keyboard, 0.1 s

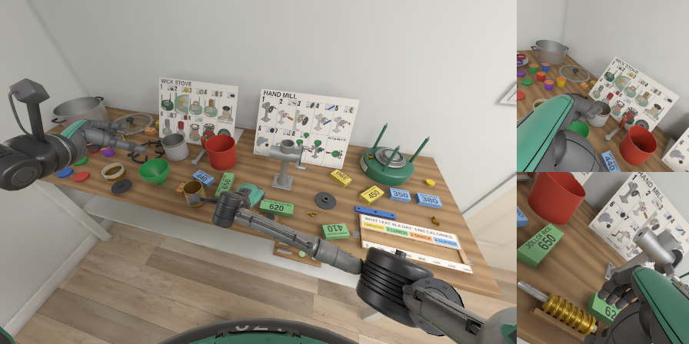R -36 547 374, 10 99 12, 27 -15 95, 50, tips 15 14 124, 21 79 125, 4 79 125, -12 80 122, -28 82 110. L -302 282 387, 58 57 58, 71 1 -71, 96, tips 15 12 123, 21 -106 124, 4 -106 125, -13 -107 122, -28 -104 102. Base. Head 0 46. Camera 649, 0 72 70, 100 0 0

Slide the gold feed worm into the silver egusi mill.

R> a6 f4 s1 q1 l1 x1
